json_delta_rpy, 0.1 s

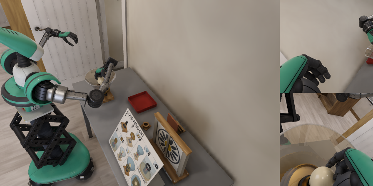R 475 -138 183, 0 2 -100, -38 93 2, 40, tips 15 9 124, 15 83 125, 6 44 74, -10 40 65, -21 39 59. L 508 263 338, 37 -51 -77, -45 63 -63, 35, tips 15 -22 124, 21 -72 125, 4 -72 125, -12 -72 121, -28 -75 109. Base. Camera -185 -1209 1141, 54 52 -66, 71 -71 2

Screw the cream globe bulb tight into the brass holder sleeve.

{"right": {"rotation": {"roll": 0.1, "pitch": -0.1, "yaw": 0.5}, "grip": 0.20, "thumb": {"thumb_x": 0.5, "thumb_y": 6.5, "thumb_z": -1.0}, "index": {"index_x": 0.5, "index_y": -6.2, "index_z": -1.0}}}
